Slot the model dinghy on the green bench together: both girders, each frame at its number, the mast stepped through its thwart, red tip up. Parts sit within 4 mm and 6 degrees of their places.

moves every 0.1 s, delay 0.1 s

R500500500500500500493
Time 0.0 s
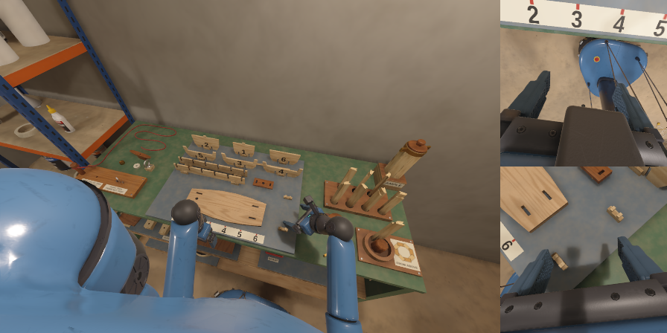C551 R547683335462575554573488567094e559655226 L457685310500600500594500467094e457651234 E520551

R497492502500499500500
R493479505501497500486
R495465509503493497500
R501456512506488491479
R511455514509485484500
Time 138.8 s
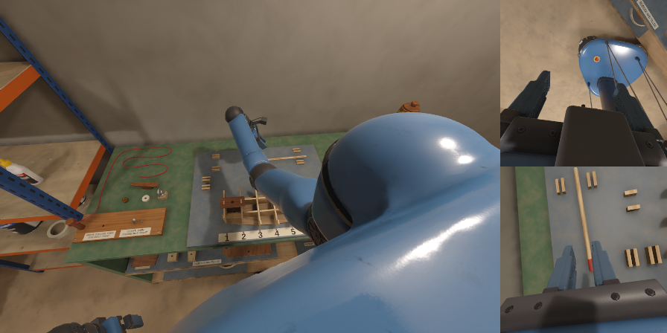C553 R519672413557582507513500401026e514627334 L411684234500600500578500562094e475650193 E462553

B482472500
B485476500
B487480500
B489485500
B493489500
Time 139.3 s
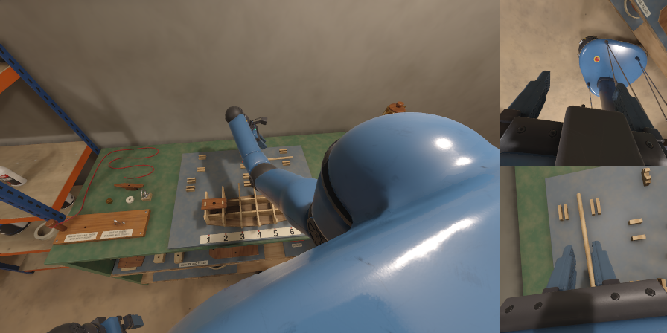C553 R519672413557582507513500401026e514627334 L411684234500600500578500562094e475650193 E462553

B496494500
hold
hold
hold
hold
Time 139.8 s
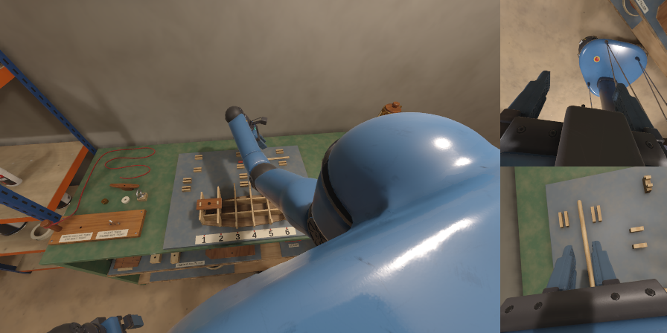C553 R519672413557582507513500401026e515627334 L411684234500600500578500562094e476650193 E462553

hold
hold
R501501500 L501501500
R500507500e500507500 L500507500e500507500
R499514500e500515500 L499515500e500515500
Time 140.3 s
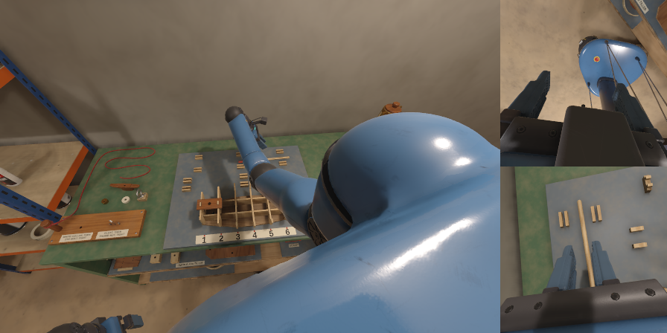C553 R519672413557582507513500401026e515627334 L411685234500600500578500562094e476650193 E462553

R499518500e500520500 L499518500e500520500
R500515500e500517500 L500515500e500517500
R500508500e500510500 L500508500e500510500
hold
hold
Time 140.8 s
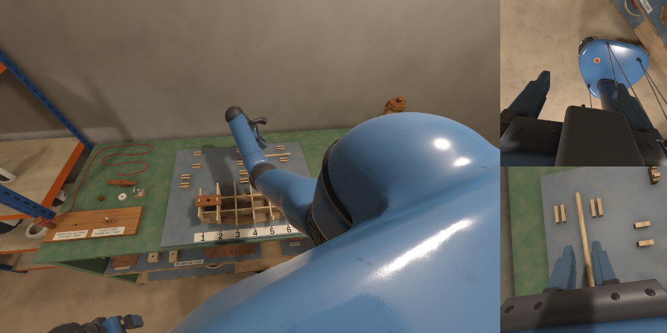C553 R519672413557582507513500401026e515627334 L412684233500600500578500562094e476650193 E462553

hold
hold
R500509500
R500519501
R499525501
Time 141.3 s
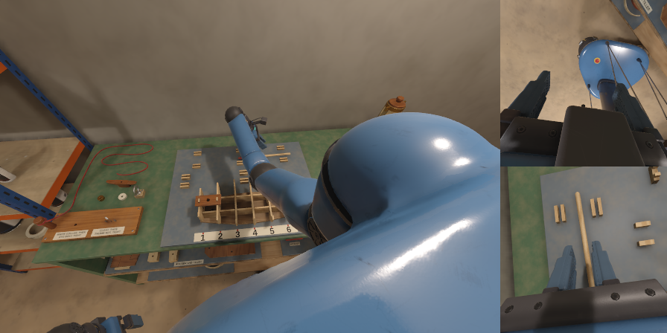C553 R519673413557582507513500401026e515627334 L411684234500600500578500562094e476650193 E462553

R499528501
R499529500
R500527500
R500522500
R500517500
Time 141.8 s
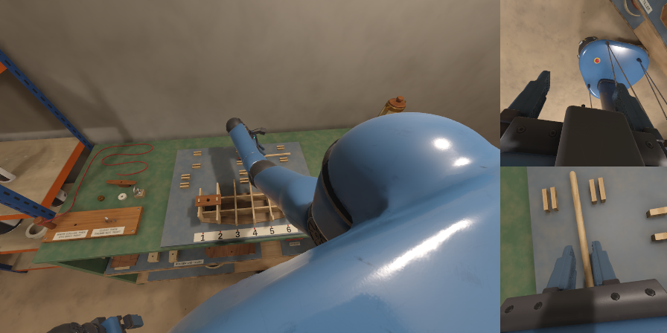C553 R519688413557582507513500401026e514625336 L411684234500600500578500562094e476650193 E462553

R500509500
R500503500
hold
R500499500500500501474
hold
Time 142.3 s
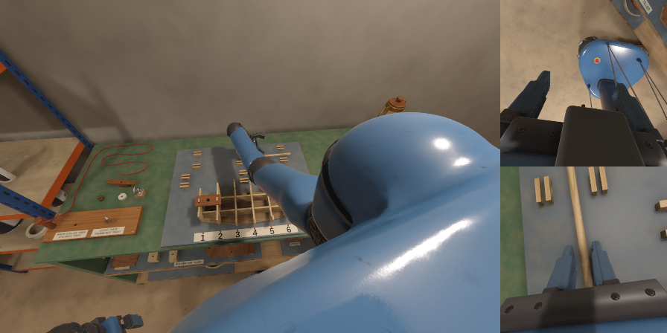C553 R519693413557582507513500401026e513623337 L411684234500600500578500562094e476650193 E462553

hold
hold
hold
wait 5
R499500499
hold
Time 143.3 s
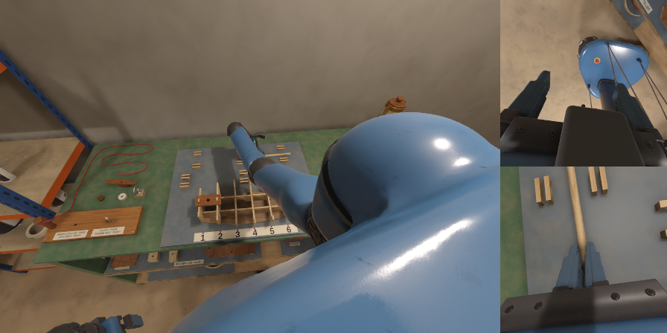C553 R519693413557582507513500401011e514623337 L411684234500600500578500562094e476650193 E462553

R499500500
hold
hold
R500487500
R499474500
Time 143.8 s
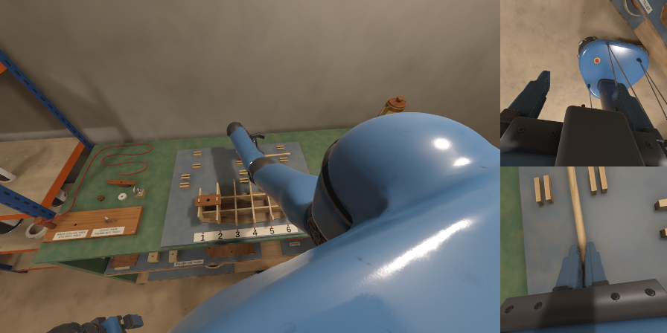C553 R519691413557582507513500401011e514624336 L411684234500600500578500562094e476650193 E462553

R496469500501501502500
R491470499502502505500
R484476499504504510500
R477482498506505514500
R474486497506505516500
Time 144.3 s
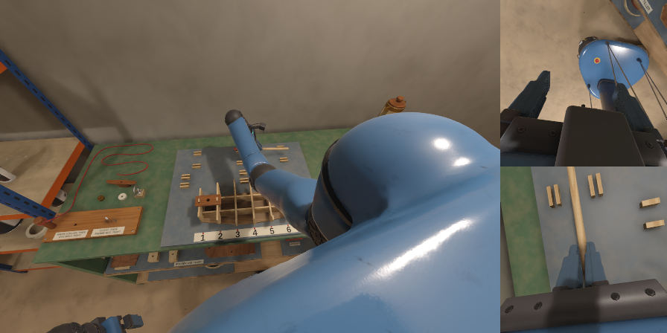C553 R512677413545589510507508401011e515628333 L411684234500600500578500562094e476650193 E462553

R473487495505505517500
R473488494505504517500
R472487493504504517500
R472485491504503518500
R472483489504503518500
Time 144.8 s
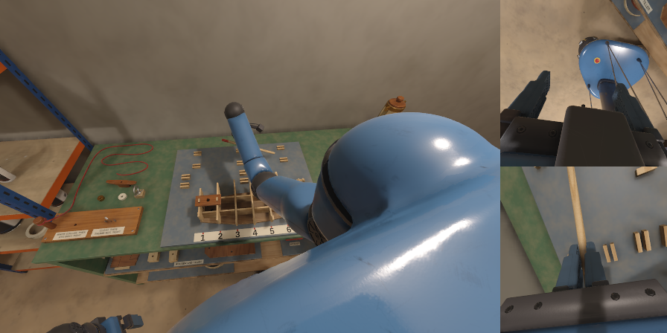C553 R498670410518597515496516401011e516632329 L411684234500600500578500562094e476650193 E462553

R472483487503502518500
R471481486502501518500
R472480483502501518500
R473478480501500518500
R473477477501499518500
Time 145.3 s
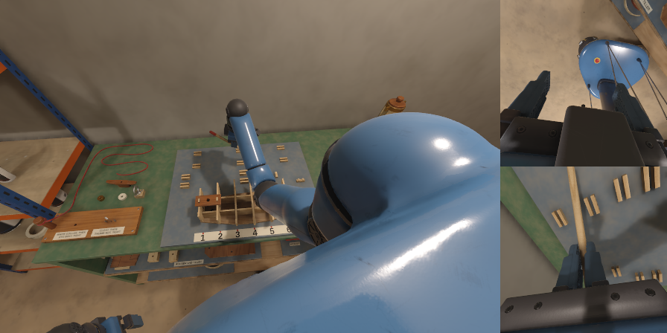C553 R483660401485597520487519403011e518637323 L411684234500600500578500562094e476650193 E462553

R474475475500498518500
R475473471500498518500
R477472467499497518500
R479472463498495518500
R481471460498494518500
